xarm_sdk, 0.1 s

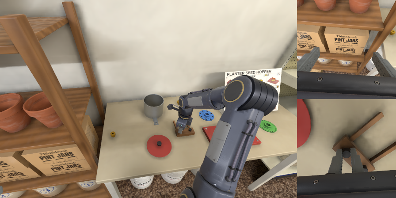R 421 -412 900, 0 0 -100, 61 -79 0, 16. L 329 342 1137, 80 -17 -57, -23 -97 -4, 110. Base. Camera 49 -35 1548, 70 -31 -64, -41 -91 0
right.set_servo_cartesian([421.1, -411.7, 900.0, -179.9, 0.2, 37.8])
right.set_gripper_position(124)
left.set_servo_cartesian([329.4, 341.6, 1137.2, -175.7, -55.1, -17.1])
left.set_gripper_position(850)
base.move(0.0, 0.0, 0.0)

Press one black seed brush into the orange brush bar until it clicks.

right.set_servo_cartesian([420.6, -413.1, 920.8, -180.0, 0.2, 38.1])
right.set_gripper_position(2)
left.set_servo_cartesian([329.4, 341.7, 1137.1, -175.7, -55.2, -17.1])
base.move(-0.2, 0.2, 0.0)
